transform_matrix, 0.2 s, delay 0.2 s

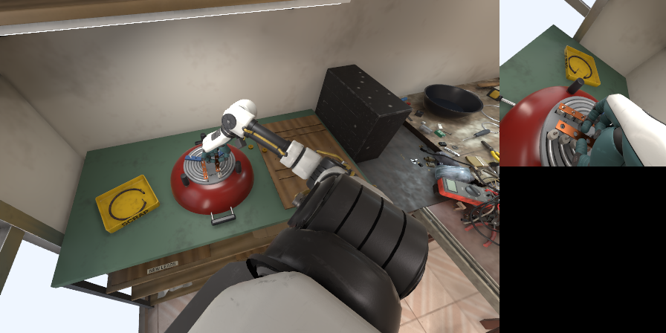R 442 -370 151, 0 0 -100, 69 72 0, 3, tips 17 33 107, 18 58 108, 7 45 63, -10 43 56, -22 42 51. Base. Head -51 51. Camera 38 -65 732, 40 -49 -78, -78 -63 0
matrix: -0.722 0.692 0.000 0.442 0.692 0.722 -0.002 -0.370 -0.001 -0.001 -1.000 0.151; gripper: 0.003; thumb: 0.017 0.033 0.107; index: 0.018 0.058 0.108; middle: 0.007 0.045 0.063; ring: -0.010 0.043 0.056; little: -0.022 0.042 0.051
base: 0.000 0.000 0.000
head: -0.890 0.888

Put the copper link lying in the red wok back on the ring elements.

matrix: -0.832 0.554 0.005 0.442 0.554 0.832 0.006 -0.370 -0.001 0.008 -1.000 0.142; gripper: 0.000; thumb: 0.017 0.038 0.103; index: 0.019 0.051 0.105; middle: 0.007 0.044 0.063; ring: -0.011 0.042 0.056; little: -0.021 0.042 0.051
